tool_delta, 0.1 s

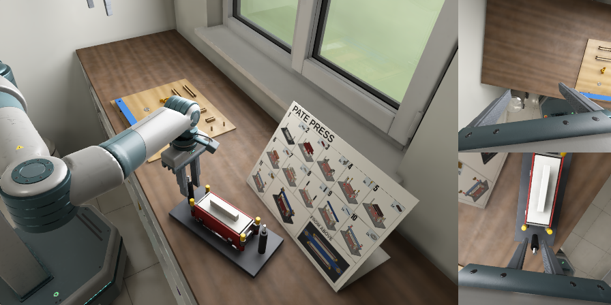R -111 707 621, 0 100 0, -63 0 -77, 35. L -558 503 1463, 0 100 0, 76 0 -65, 128. Base. Camera 795, 0 68 73, 100 0 0

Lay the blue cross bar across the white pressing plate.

R500500482 L500500500500500500500 B500500500
